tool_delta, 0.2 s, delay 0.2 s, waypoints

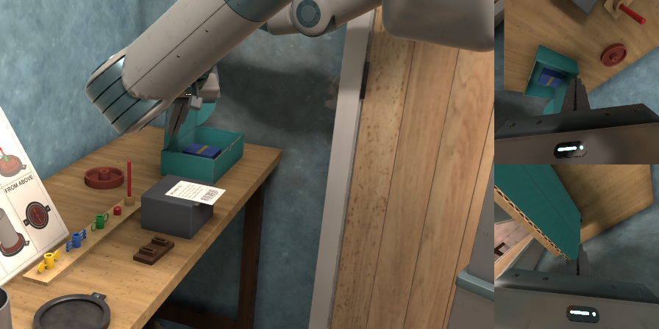R -60 420 1531, 19 97 16, -49 -4 87, 2. L -142 438 1275, -25 82 51, -92 -4 -39, 2. Base. Camera 575, 2 37 93, 100 -6 0

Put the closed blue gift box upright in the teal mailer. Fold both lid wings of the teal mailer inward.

R496475508502513542501 L506473505471487472501 B501500500
